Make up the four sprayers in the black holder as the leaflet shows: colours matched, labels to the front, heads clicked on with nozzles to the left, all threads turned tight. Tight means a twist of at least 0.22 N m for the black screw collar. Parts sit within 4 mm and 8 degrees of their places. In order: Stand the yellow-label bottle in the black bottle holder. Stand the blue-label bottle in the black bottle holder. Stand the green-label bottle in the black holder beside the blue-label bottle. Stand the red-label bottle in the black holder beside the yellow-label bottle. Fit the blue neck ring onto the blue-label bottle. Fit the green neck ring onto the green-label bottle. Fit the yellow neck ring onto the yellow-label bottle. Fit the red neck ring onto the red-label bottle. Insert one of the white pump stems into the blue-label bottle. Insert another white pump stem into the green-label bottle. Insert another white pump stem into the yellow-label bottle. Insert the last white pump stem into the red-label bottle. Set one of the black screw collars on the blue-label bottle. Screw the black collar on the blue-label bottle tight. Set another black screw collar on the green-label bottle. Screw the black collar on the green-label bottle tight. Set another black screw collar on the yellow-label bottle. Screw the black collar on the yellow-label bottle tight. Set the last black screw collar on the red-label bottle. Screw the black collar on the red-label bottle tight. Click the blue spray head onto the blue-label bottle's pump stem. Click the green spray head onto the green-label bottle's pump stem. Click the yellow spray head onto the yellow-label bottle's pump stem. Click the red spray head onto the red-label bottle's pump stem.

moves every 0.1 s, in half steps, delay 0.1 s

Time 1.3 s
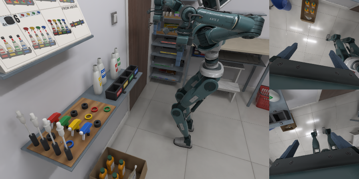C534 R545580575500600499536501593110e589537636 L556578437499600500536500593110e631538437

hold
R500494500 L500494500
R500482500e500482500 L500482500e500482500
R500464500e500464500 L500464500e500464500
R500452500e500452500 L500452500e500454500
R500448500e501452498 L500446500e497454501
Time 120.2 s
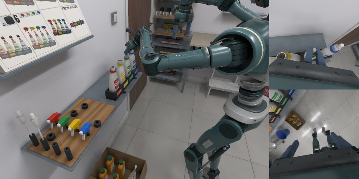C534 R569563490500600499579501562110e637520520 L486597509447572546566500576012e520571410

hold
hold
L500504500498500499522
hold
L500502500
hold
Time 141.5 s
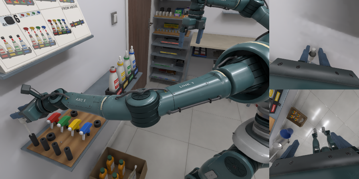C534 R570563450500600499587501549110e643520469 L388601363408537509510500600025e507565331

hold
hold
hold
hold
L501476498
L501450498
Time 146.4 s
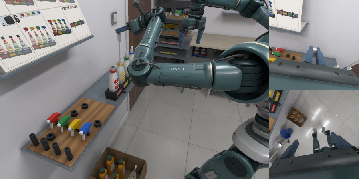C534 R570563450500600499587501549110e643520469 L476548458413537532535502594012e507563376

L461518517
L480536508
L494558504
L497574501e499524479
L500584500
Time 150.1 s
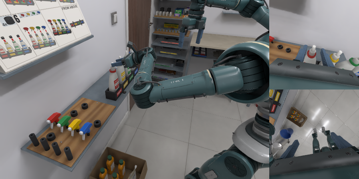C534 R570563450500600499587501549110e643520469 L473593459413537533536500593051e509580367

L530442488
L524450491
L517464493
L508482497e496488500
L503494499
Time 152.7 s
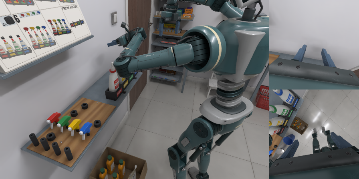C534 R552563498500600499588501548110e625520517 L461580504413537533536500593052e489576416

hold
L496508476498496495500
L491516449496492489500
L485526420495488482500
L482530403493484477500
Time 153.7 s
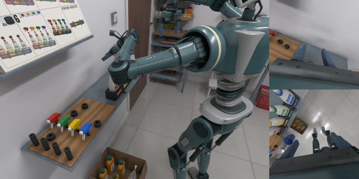C534 R552563498500600499588501548110e625520517 L455593467426566511514500599052e487569388

L491540398496478467500
L493538399498478466500
L494540402500478467500
L495540403500478467500
L499542404502480468500
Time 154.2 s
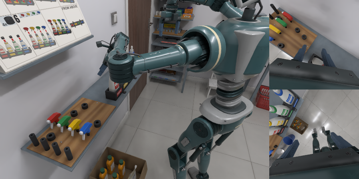C534 R552563498500600499588501548110e625520517 L453602443445584498496500600052e490557371

L501542405504480469500
L502544403504478469500
L504546404505478467500
L504548404507480468500
L504550402508480469500
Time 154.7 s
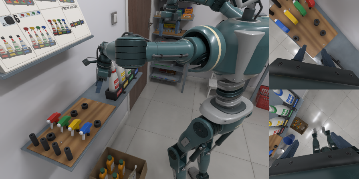C534 R552563498500600499588501548110e625520517 L453613419472596493477500597052e498537359

L505550401510480469500
L505550405509480471500
L505550416509484476500
L504546440506488483500
L503538466505492489500
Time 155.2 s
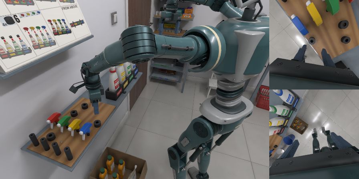C534 R552563498500600499588501548110e625520517 L453626394496600499461500592052e503531354

L502524487
hold
hold
hold
hold
L500516504498500499500
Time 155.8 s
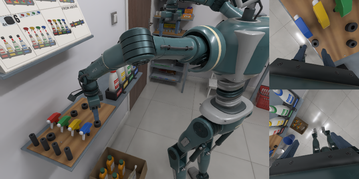C534 R552563498500600499588501548110e625520517 L453630392500600500459500591052e502532354

L500534509
L499544511
L500544504
L499546502
L500546500
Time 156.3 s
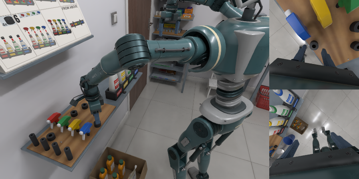C534 R552563498500600499588501548110e625520517 L453639393500600500459500591052e499537356

L500542500
L500534500
L500520500
hold
hold
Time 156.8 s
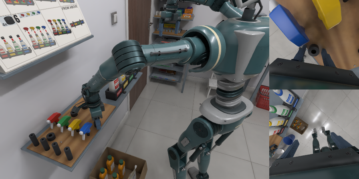C534 R552563498500600499588501548110e625520517 L453648393500600500459500591052e496542359

L500500500500500500474
hold
hold
hold
hold
hold
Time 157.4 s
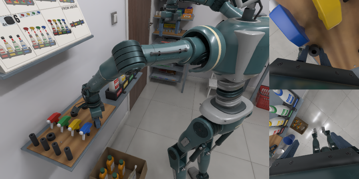C534 R552563498500600499588501548110e625520517 L453648393500600500459500591035e496542359

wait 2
L503480504
L507458512500498500500
L520442532500496500500
L534440554500496500500e513482486
L543440572500496500500
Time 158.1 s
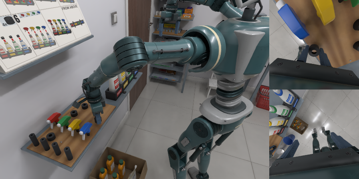C534 R552563498500600499588501548110e625520517 L455641396500600500458500591034e498538357

L546442580500494500500
L547446582500494500500
L546450584500494500500
L545452586500492500500
L545452588500492500500
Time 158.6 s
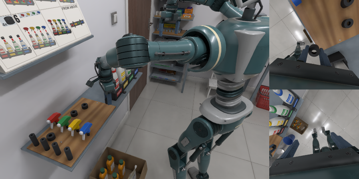C534 R552563498500600499588500548110e625520517 L469625419500600499453500588034e498539358

L544452590500494500500
L541452590500494500500
L538454591500492500500
L537454595500492500500
L534454596500492500500
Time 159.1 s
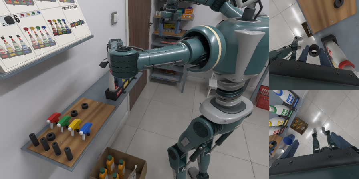C534 R552563498500600499588500548110e625520517 L479613440500600499448501585034e492551366

L531456597502492501500
L529458598502492501500
L529458598500492500500e484530617
L526458599500494500500e488498609
L521458601501494503500e492474605
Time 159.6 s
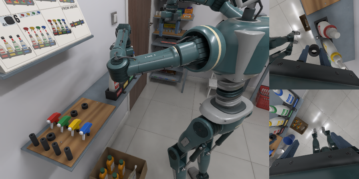C534 R552563498500600499588500548110e625520517 L488602465501600499441501581034e486567393

L518462602502492501500e498460601
L516462601502492501500e506452600
L515464603502494501500e513446595
L513464604502494501500e521446596
L510464604502492501500
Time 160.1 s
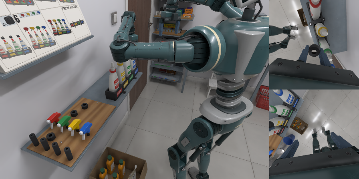C534 R552563498500600499588500548110e625520517 L493592492501600499437501577034e486557420

L509466606502494501500
L507470605502494501500
L506474605502494501500
L504482595
L502492579502496501500
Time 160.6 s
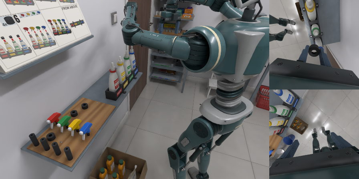C534 R552563498500600499588500548110e625520517 L496583519501600499432501573034e499547447

L500506551
L500516524
L498516508
hold
hold
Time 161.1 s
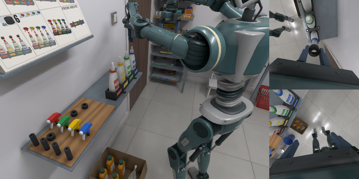C534 R552563498500600499588500548110e625520517 L496584531500600500430500572034e510545459

hold
hold
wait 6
L501522503
L500546504
L500564504
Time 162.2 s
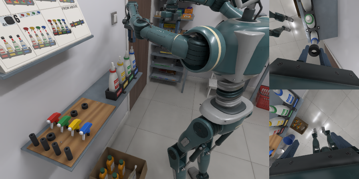C534 R552563498500600499588501548110e625520517 L497586531501600500431500572034e510546459

L498564504e495524497
L501552503e495520497
L500536500
L501518498
hold
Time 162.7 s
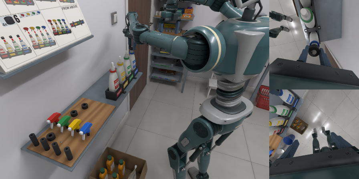C534 R552563498500600499588501548110e625520517 L497600532500600500430500572035e509552458

hold
hold
L500500500
L501494498
L501492498
hold
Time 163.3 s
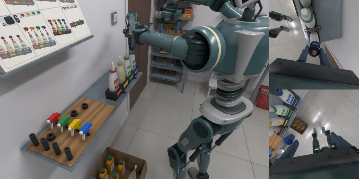C534 R552564498500600499588501548110e625520517 L497599531501600500430500572034e509552458

hold
hold
L497508501
L496512503
L497510501
hold
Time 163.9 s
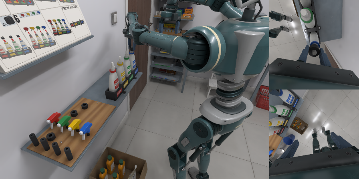C534 R552563498500600499588501548110e625520517 L496600532501600500430500572034e509552458

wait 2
L500500500
L500494500
hold
L500494500
L500498500
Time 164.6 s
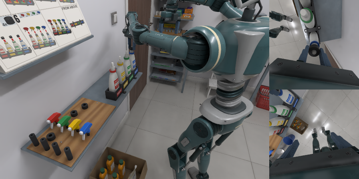C534 R552563498500600499588501548110e625520517 L496599532501600500430500572034e509552458

hold
hold
L499508502
L499514502
L499512502500502500500
L500504500
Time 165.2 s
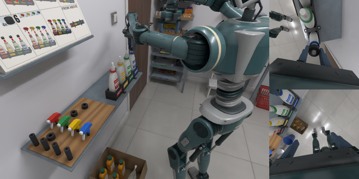C534 R552563498500600499588501548110e625520517 L496600532501600500430500572034e509553458

hold
hold
L500502500498514499500
L500506500498536499500
L500506500500568500500
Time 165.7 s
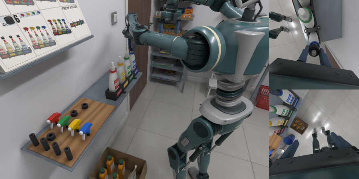C534 R552563498500600499588501548110e625520517 L496601532501600500434501575034e509553458

L500502500500594500500
L497502501499608502500
Re500498500 L499502502499610502500e500492500
L499502502500612500500
L497502501498610499500
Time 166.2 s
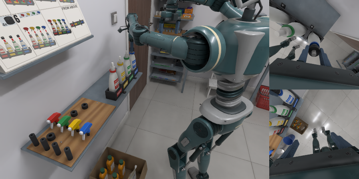C534 R552563498500600499588501548110e625520517 L496601532500600500508500600034e509553458

L498502499498610499500
L500502500498612499500
L500502500498612499500
L500502500497612501500e499494497
L500502500497612501500
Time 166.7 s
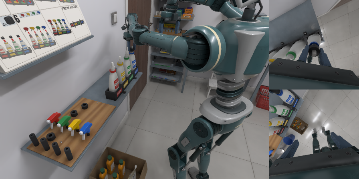C534 R552563498500600499588501548110e625520517 L496602532501600501589499547034e509553458

L498502499497610501500
L498502499497610501500
L498502499497612501500
L498502499497612501500
Re500500500 L498502499499612502500e498494499
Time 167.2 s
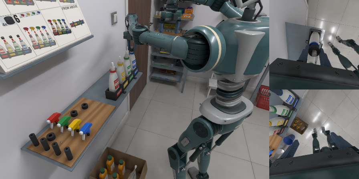C534 R552563498500600499588501548110e625520517 L496602532501600501587499451034e509552458

L498502499499612502500
L498502499499612502500
L500502500498610499500
L500502500498612499500
L500502500497612501500
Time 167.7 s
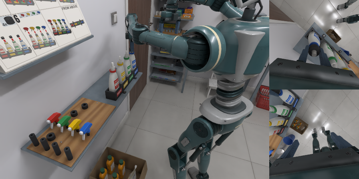C534 R552563498500600499588501548110e625520517 L496602532501600501505501400034e508552458

L500502500497612501500e501494503
L498502499497612501500
L498502499498604499500
L499502497497566501500
L499502497497526501500
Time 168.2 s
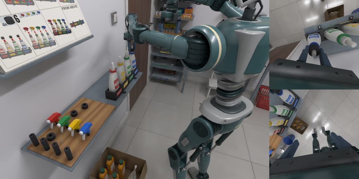C534 R552563498500600499588501548110e625520517 L496602532502600501419502441034e509551458

hold
hold
L500502500499496502510
L500502500499486502509
L500500500499450502500
